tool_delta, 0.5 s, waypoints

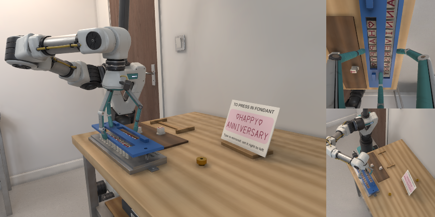R -164 207 740, -8 99 12, -99 -7 -8, 102, tips 0 -59 199, 51 31 199, -46 27 200. Camera 268, -1 19 98, 100 4 0

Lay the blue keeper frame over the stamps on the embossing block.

R498500503501502499485t500505500i496493500m500500500
